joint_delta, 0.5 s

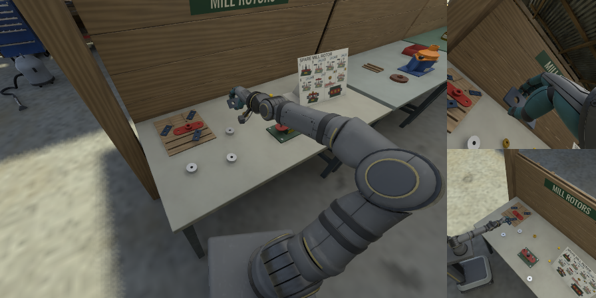R joints 75 33 87 108 -30 0 -5, 596 52 284, 54 22 -81, 76 30 58, 29, tips 14 18 104, 18 59 105, 4 60 105. Torso joints 551. Base. Head -6 49. Camera 18 151 670, 66 -6 -75, -10 -100 0

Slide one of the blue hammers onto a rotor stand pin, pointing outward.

R501499501501500500500485t502530489i499479493m500488496 B534365500 E499500
